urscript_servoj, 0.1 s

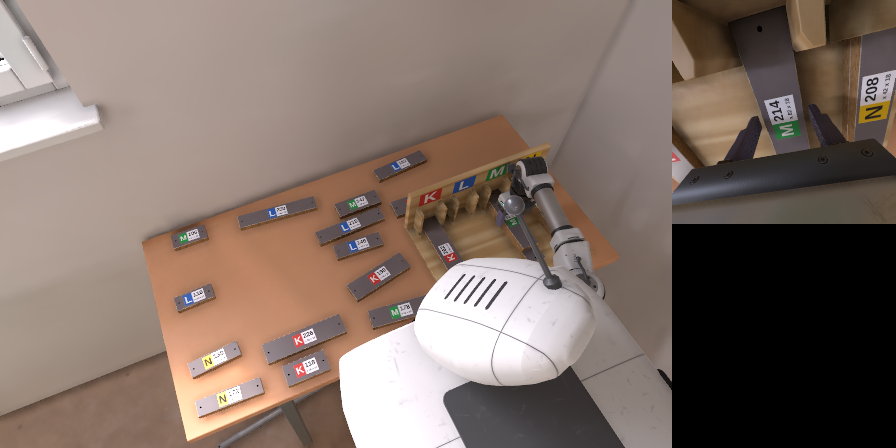R joints 93 86 -92 79 -94 88 -14, 597 -478 50, -1 0 -100, 1 -100 0, 66. Torso joints 687. Base. Camera 10 256 1322, 51 -16 -84, -37 -93 -5
servoj([1.6216, 1.5034, -1.6059, 1.3844, -1.6323, 1.5315, -0.2462])
rq_move(101)
set_torso([0.687])
set_base([0.000, 0.000, 0.0000])

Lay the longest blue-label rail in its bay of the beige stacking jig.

servoj([1.6244, 1.5400, -1.5759, 1.4153, -1.6034, 1.5606, -0.2031])
